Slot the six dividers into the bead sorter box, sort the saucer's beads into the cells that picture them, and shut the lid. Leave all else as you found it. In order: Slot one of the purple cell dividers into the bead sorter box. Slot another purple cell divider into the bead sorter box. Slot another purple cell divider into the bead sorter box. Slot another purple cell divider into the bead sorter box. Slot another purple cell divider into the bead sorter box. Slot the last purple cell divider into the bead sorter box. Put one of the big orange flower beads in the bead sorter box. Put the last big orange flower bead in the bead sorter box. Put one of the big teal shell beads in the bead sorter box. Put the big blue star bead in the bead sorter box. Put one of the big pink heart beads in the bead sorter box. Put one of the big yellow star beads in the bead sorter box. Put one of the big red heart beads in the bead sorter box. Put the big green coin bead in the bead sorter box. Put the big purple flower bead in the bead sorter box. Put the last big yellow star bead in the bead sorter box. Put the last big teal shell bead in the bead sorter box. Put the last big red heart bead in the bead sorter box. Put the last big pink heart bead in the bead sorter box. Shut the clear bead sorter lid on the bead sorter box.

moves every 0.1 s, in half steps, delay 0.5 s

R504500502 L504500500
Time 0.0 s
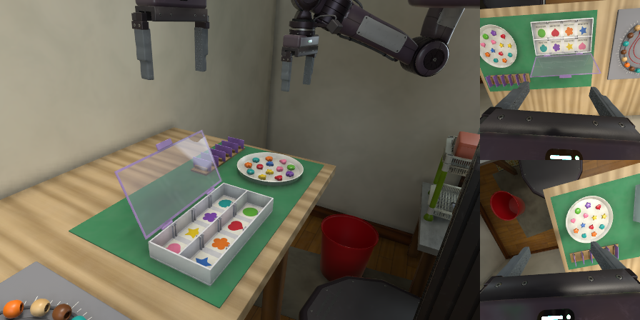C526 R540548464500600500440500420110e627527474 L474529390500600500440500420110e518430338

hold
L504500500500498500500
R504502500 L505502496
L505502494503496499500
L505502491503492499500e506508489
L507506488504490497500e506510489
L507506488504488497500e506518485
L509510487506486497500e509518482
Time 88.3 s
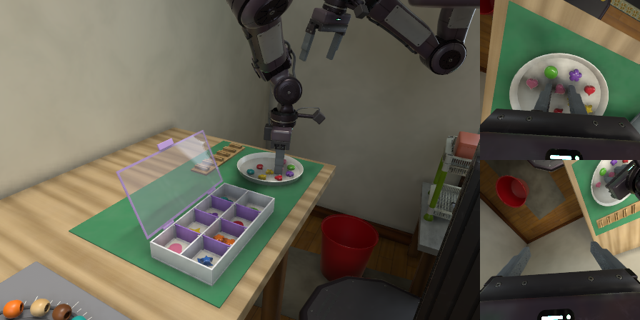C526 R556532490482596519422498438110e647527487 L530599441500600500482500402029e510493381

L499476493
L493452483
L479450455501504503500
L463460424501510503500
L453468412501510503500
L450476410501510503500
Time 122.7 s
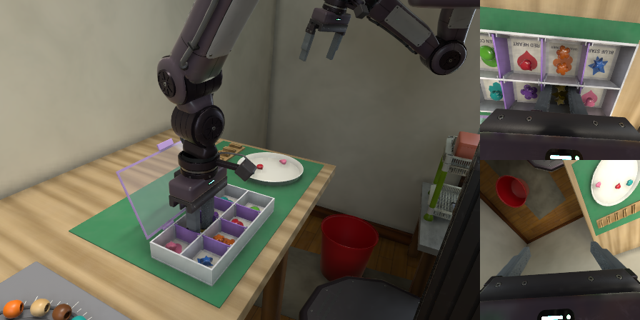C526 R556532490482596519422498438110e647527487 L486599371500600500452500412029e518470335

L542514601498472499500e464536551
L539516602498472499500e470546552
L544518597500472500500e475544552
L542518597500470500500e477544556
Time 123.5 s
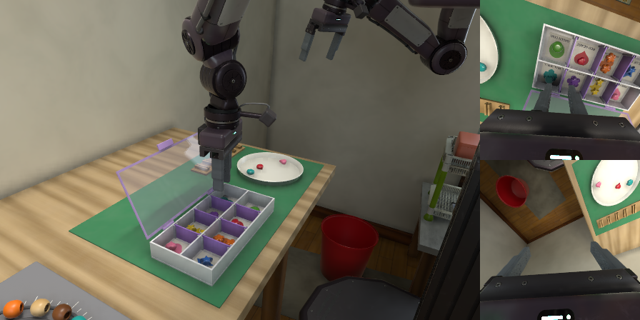C526 R556533490482597519422498438110e647527487 L494585393500600500470500405029e514471340

L534512577500478500500
L525508556500484500500
L514506530
hold
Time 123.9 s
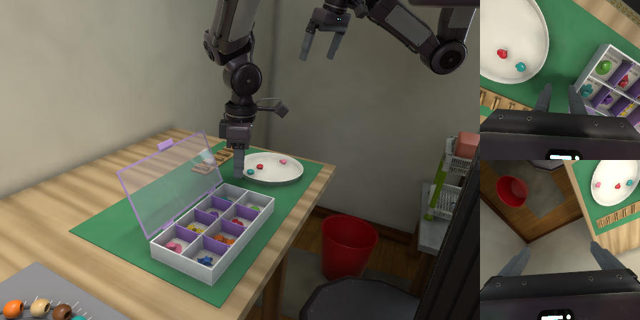C526 R556532490482596519422498438110e647527487 L503588414500600500492500400029e510481355

L503500499
hold
L502502501
L502518501
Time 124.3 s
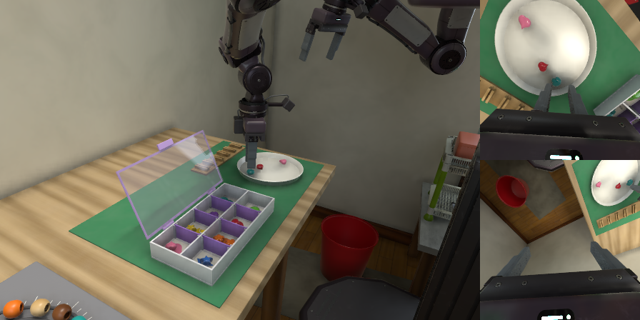C526 R556533490482597519422498438110e647527487 L510592433500600500511500401029e509489370

L503534499
L503534499
L504524500
hold
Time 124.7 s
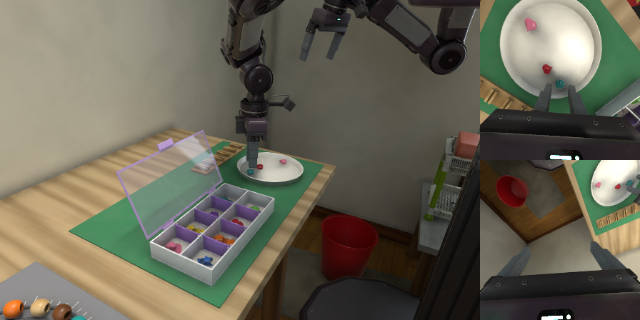C526 R556532489482596519422498438110e647527487 L511592435500600500513500401029e509490371

hold
L502500501500498500471
hold
hold
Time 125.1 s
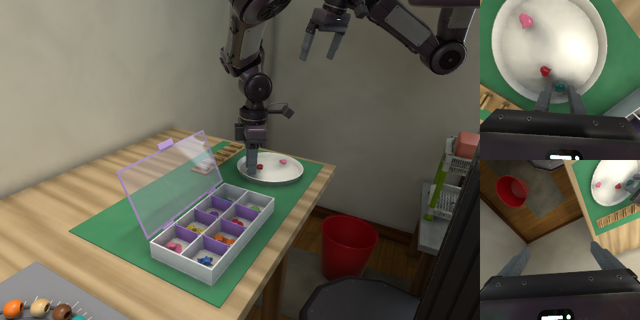C526 R556532490482596519422498438110e647527487 L511597435500600500513500401029e510492372

hold
hold
hold
hold
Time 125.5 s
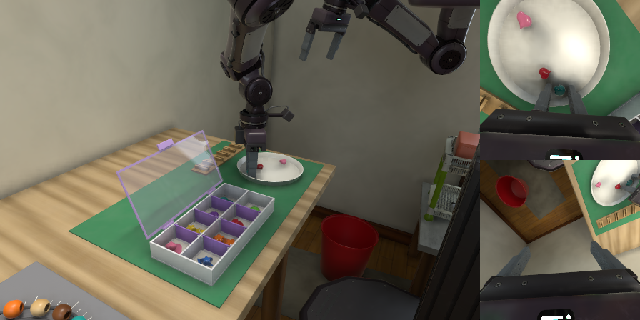C526 R556532490482596519422498438110e647527487 L511599435500600500513500401029e510492372

hold
L503478495
L499458484500502500500
L495460466500514500500
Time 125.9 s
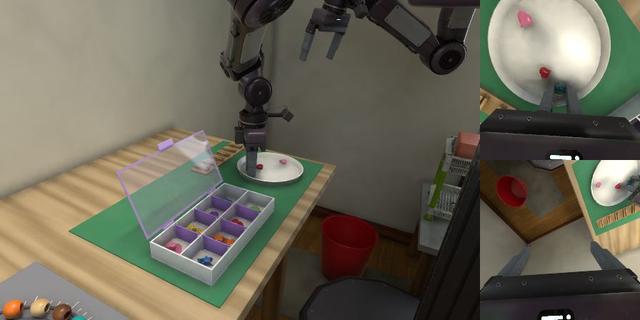C526 R556532490482596519422498438110e647527487 L511599435500600500513500401019e510492372

L491474448500524500500
L490482438500530500500
L487486434500534500500
L487486434500534500500
L488486437500534500500e509458444
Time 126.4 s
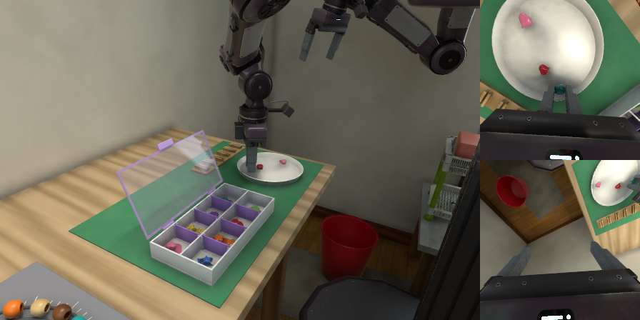C526 R556532490482597519422498438110e647527487 L510595434500600500513500401019e510490369

L488488437497534501500e509458448
L488490437499534502500
L489496435500532500500
L490506438500528500500
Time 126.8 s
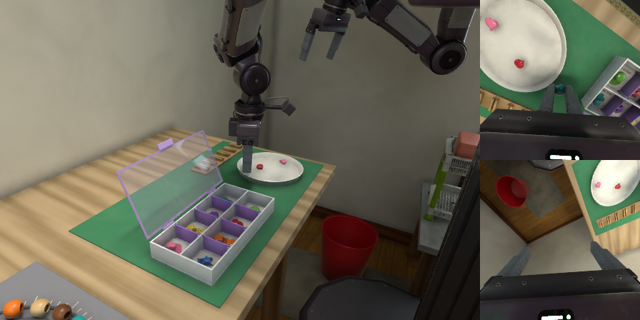C526 R556532489482596519422498438110e647527487 L507589420500600500491500400019e510483357

L493534458500518500500
L498558478
L501554494
L503540499500500500510
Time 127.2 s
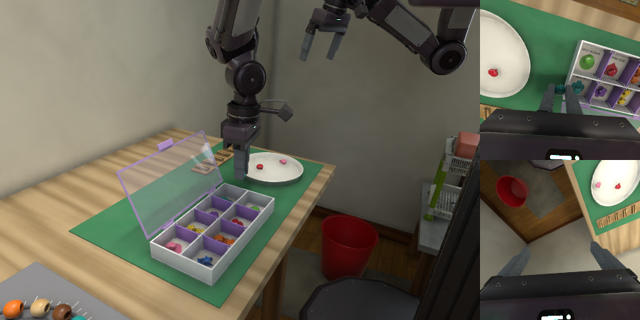C526 R556533490482597519422498438110e647527487 L504587408500600500468500405019e512475346

L504520502
L504506500
hold
hold
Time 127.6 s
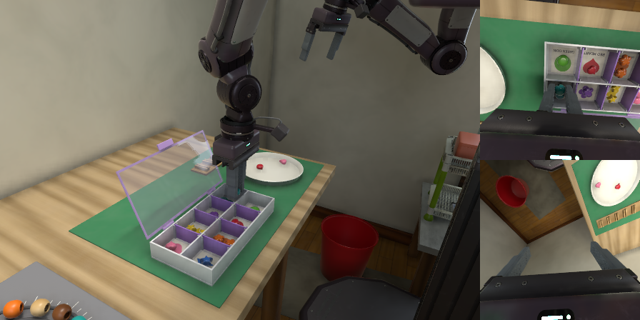C526 R556532489482596519422498438110e647527487 L501593396500600500452500412019e514474342

hold
hold
hold
hold
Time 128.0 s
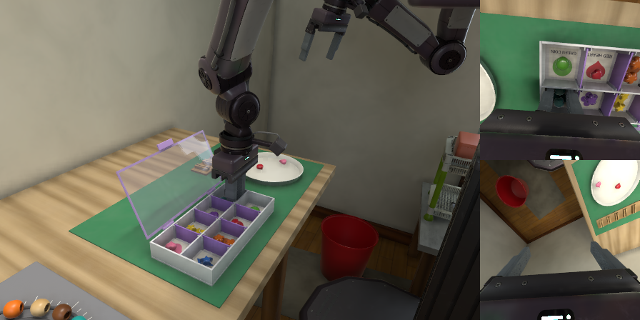C526 R556532490482596519422498438110e647527487 L501598396500600500452501412021e514477344

L504476502
L503452504
L507434513
L513430527
L521458554e486498522
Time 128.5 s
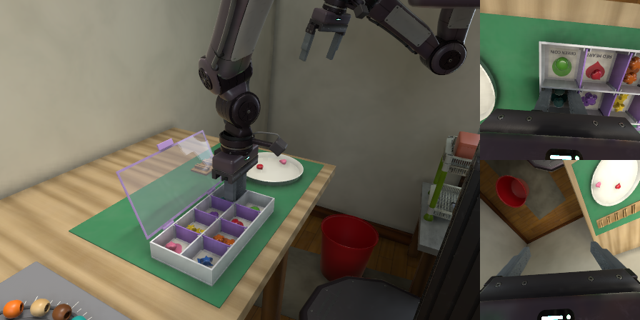C526 R556532490482596519422498438110e647527487 L501598396500600500452500412029e514477344

L530494581
L532514594
L533520592
L534522590
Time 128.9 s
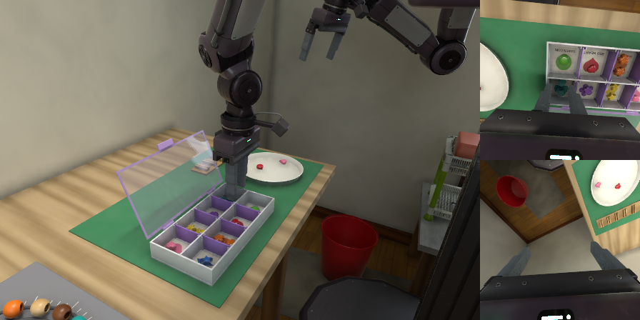C526 R556532490482596519422498438110e647527487 L502587397500600501452501412029e515473341

L535522588
L533520587
L531518584e496526568
L527514569
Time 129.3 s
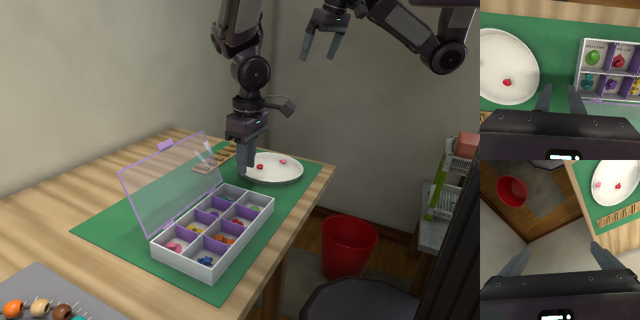C526 R556533490482596519422498438110e647527487 L507585412500600501452501412029e510477350

L520510549
L511506526
hold
hold
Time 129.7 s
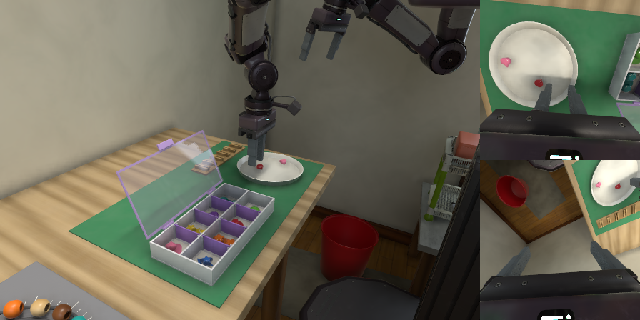C526 R556532490482596519422498438110e647527487 L513589432500600500452500412029e508487368

hold
L502520501
L504536502
L504534500
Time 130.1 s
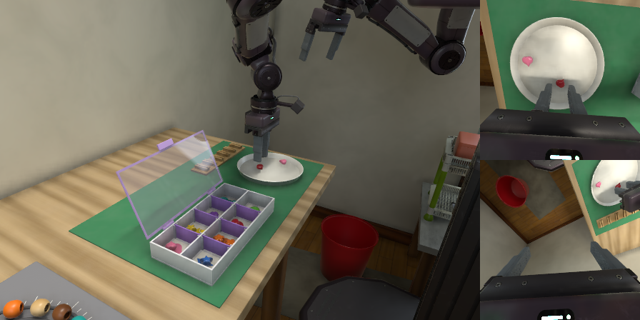C526 R556532490482597519422498438110e647527487 L517592443500600500452500412029e508490379

L502524501
L503512499
L504504500
hold
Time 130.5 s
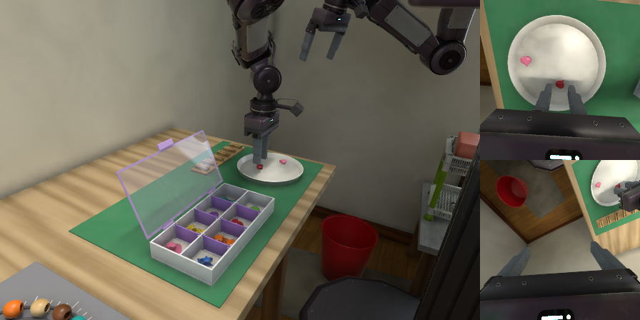C526 R556532490482596519422498438110e647527487 L517595443500600500452500412029e509491379

L504500502497500501471
L504500502
hold
hold
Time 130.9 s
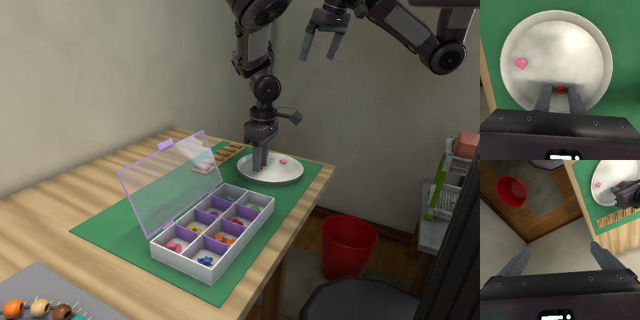C526 R556532490482596519422498438110e647527487 L517599443500600501452501412029e510493380

hold
L503502499
hold
hold
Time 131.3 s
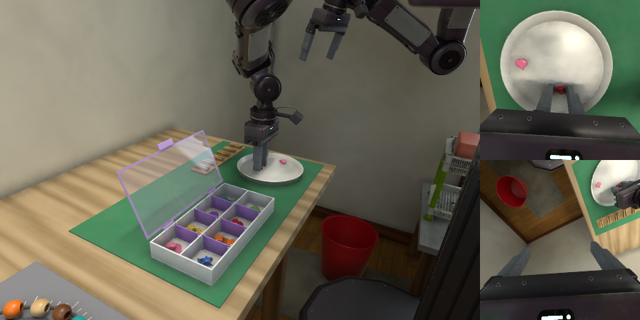C526 R556532490482596519422498438110e647527487 L517599443500600499452499412025e510494381

L503480495
L500460482
L494462452
L492474421e494458409
L489482404e499452398
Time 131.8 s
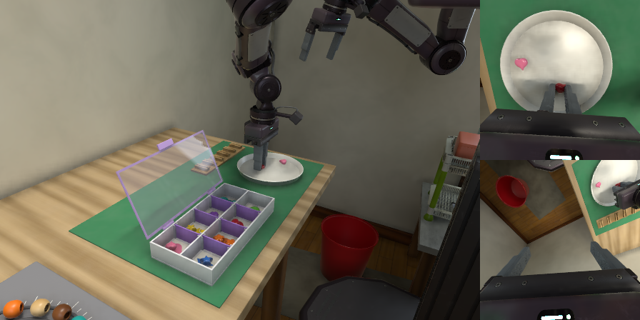C526 R556532490482596519422498438110e647527487 L517599443500600500452500412017e510493381

L488486403e507452400
L489490404
L488490406
L488490406
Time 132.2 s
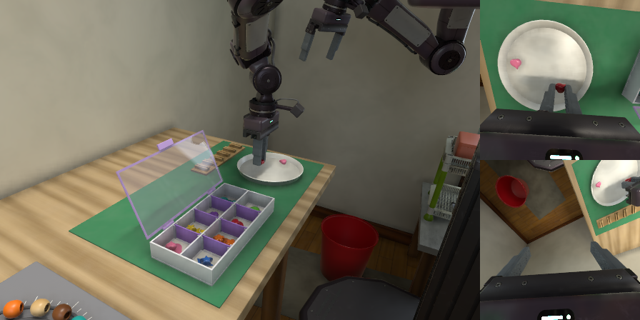C526 R556532490482597519422497438110e647527487 L516592435500600500452499412017e508490374

L489490404
L489488404
L489490404
L488498406
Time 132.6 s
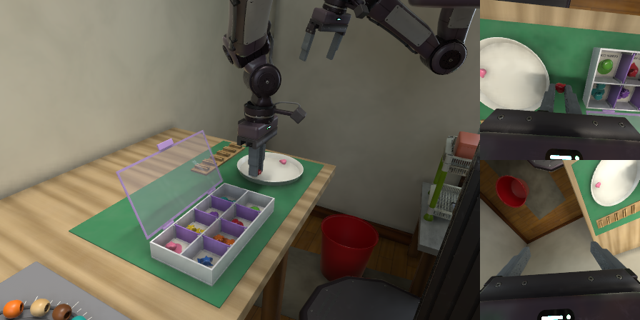C526 R556532489482596519422498438110e647527487 L512589413500600500452500412017e510481355

L490512416
L495536445
L498556474500498500500
L501554494
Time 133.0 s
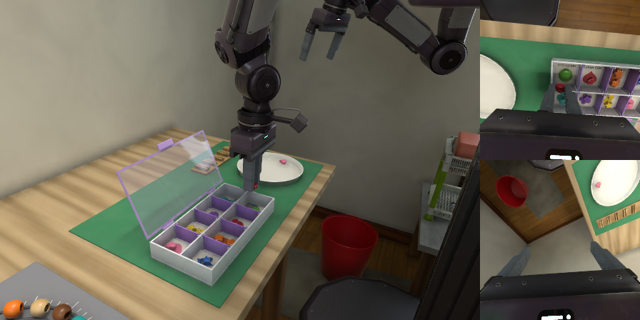C526 R556532490482596519422498438110e647527487 L509586392500600500452500412017e516470338

L503540499500500500512
L504522500
hold
hold
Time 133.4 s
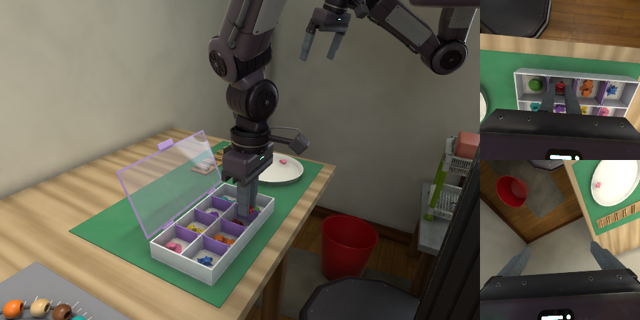C526 R557532489482596519422498438110e647527487 L507589377500600500452500412017e521464330

hold
hold
hold
hold
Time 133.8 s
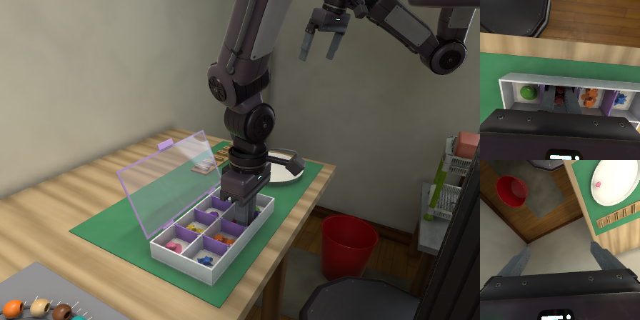C526 R556532490482596519422498438110e647527487 L507599376500600500452500412017e520469333

L504500502
hold
hold
L504474502
L504446505
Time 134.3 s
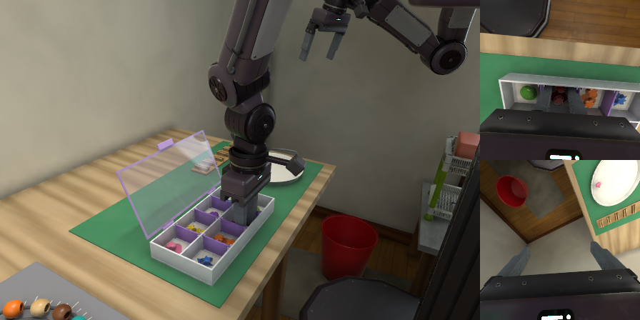C526 R556532490482596519422498438110e647527487 L507598376500600500452500412029e520469333

L509428518500498500500
L518430539500494500500
L525460568500486500500
L533494592500480500500e467532541
L536512603498476499500e460548554
L535514602498476499500e466554561
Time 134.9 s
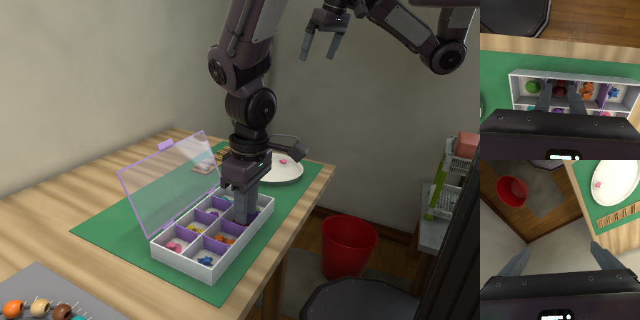C526 R556532490482596519422498438110e647527487 L507590377500600500453500412029e521465331

L541516598498476499500e472552562
L540514600500474500500e476550567
L541514598500474500500e482548569
L537514596500476500500e488544570
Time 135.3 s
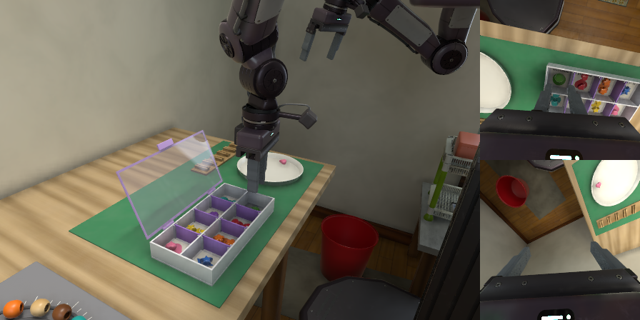C526 R557532490482596519422498438110e647527487 L512583393500600500463500407029e519466334

L533512587499480502500
L532512578500482500500e506540548
L528510576500482500500e535570528
L530510577500482500500e567598519
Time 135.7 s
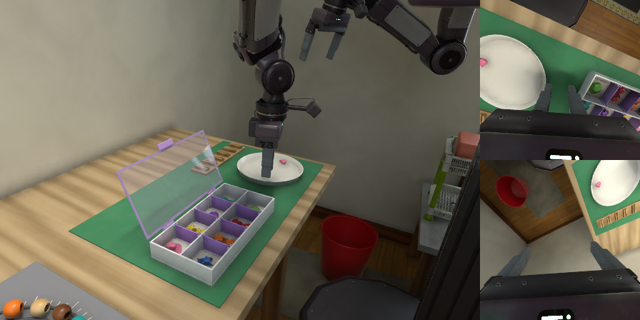C526 R556533490482596519422498438110e647527487 L520587414500600500482500402029e511479350

L531512575500480500500e584600526
L527512569499480502500e575578528
L522510557499486502500e556550527
L514506534499492502500e529524509
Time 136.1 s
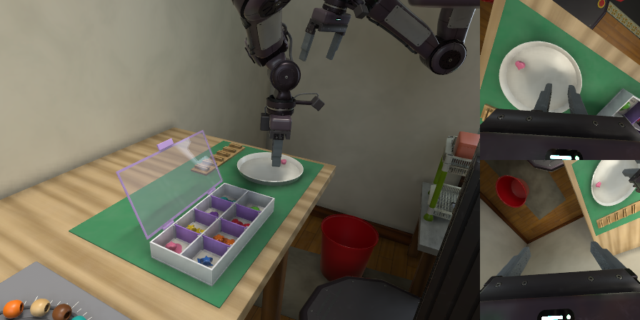C526 R556533490482597519422498438110e647527487 L527589433500600500497500400029e510490368

hold
hold
L503500499502500501500
hold
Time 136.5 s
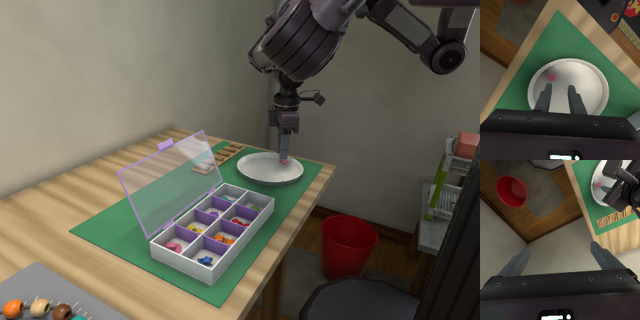C526 R557532490482596519422498438110e647527487 L532591449501600500511500401029e527512377

L504500502500500500500
hold
L501514503
L502532501
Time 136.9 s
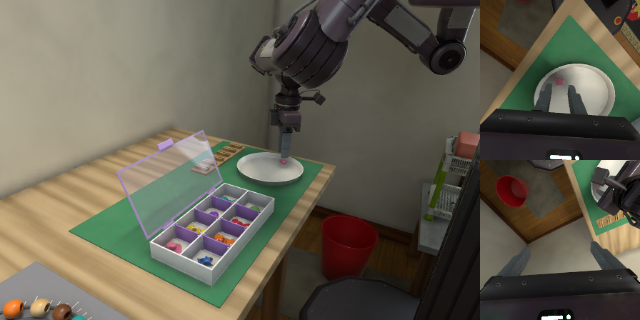C526 R556532490482596519422498438110e647527487 L533592452500600500513500401029e531515381

L503534499
L503526499
L502514501
hold
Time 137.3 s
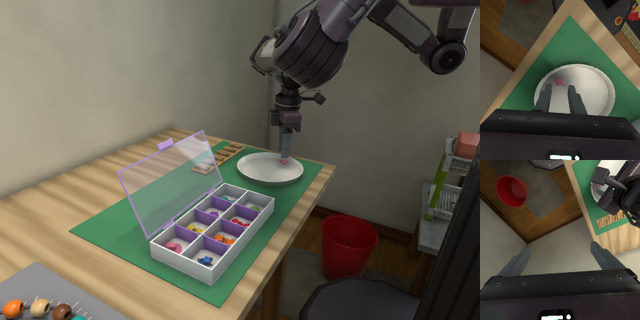C526 R556532490482596519422498438110e647527487 L533592452500600500513500401029e531515380

hold
L504500500500500500471
hold
hold
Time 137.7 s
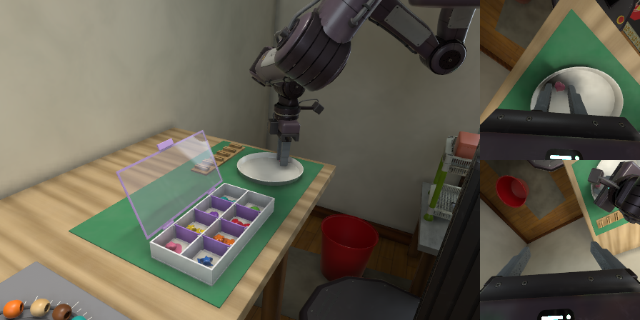C526 R556532490482596519422498438110e647527487 L533598452500600500513500401029e532516380

hold
hold
L502502501
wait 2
L498478495
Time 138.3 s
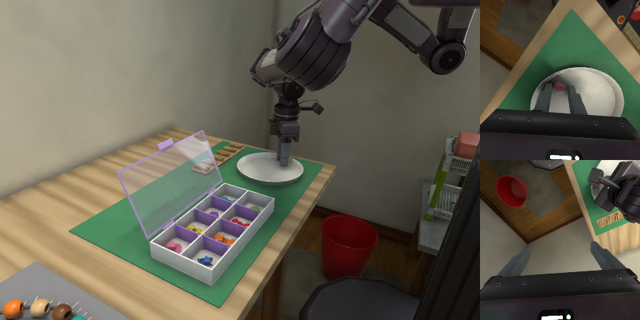C526 R556532490482596519422498438110e647527487 L533599452500600500513500401029e532516380

L491458482
L476464451500508500500
L461480423498514499500
L452488411498518499500
L450490410500518500500
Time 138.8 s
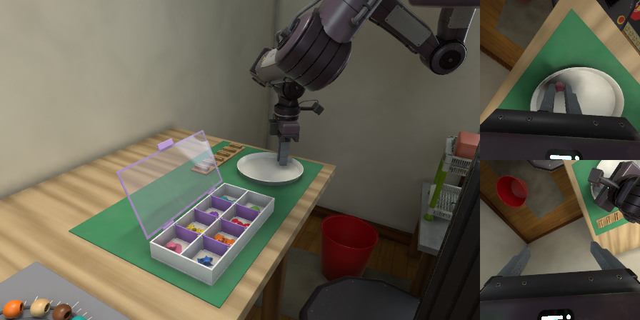C526 R556532490482596519422498438110e647527487 L533599452500600500513500401017e532516380

L453492410500518500500
L452492411500518500500
L452492411500518500500
L452494411499518502500
